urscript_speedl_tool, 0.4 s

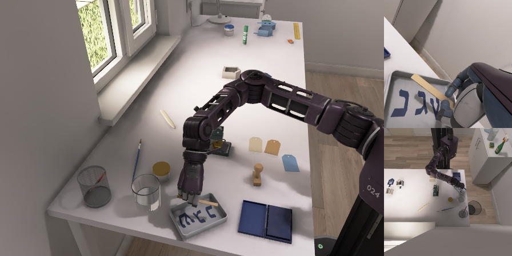R 3 672 552, -5 100 -2, -13 -2 -99, 1, tips 15 28 91, 16 47 91, 6 37 55, -8 35 49, -18 35 45. Camera 737, 0 60 80, 100 1 0

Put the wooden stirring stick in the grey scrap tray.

speedl(in_tool([0.014, 0.014, 0.033, 0.04, 0.28, -0.29]), a=5)
rq_move(255)
set_thumb([-0.001, 0.004, -0.002])
set_index([0.002, -0.002, -0.001])
set_middle([0.000, 0.000, 0.000])
set_ring([0.000, 0.000, 0.000])
set_little([0.000, 0.000, 0.000])
